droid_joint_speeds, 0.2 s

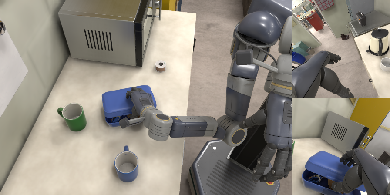R joints -21 34 52 93 -91 -93 83, 356 -496 960, -7 -48 -87, -64 -65 41, 63, tips 15 8 125, 21 85 125, 4 86 125, -13 87 122, -28 88 109. L joints -71 97 32 66 -90 -111 41, 459 -77 1280, 13 -16 -98, -79 -62 0, 96, tips 15 12 123, 21 -106 124, 4 -106 125, -13 -107 122, -28 -104 102. Torso joints 592. Camera 777 -118 1770, -49 -35 -80, -59 81 1

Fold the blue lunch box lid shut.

[-0.04, 0.06, -0.07, -0.25, -0.08, -0.11, 0.21, 0.35, 0.000, 0.000, 0.000, 0.000, 0.000, 0.000, 0.000, 0.000, 0.000, 0.000, 0.000, 0.000, 0.000, 0.000, 0.000, 0.00, 0.00, 0.00, 0.00, 0.00, 0.00, 0.00, 0.00, 0.000, 0.000, 0.000, 0.000, 0.000, 0.000, 0.000, 0.000, 0.000, 0.000, 0.000, 0.000, 0.000, 0.000, 0.000, 0.000]
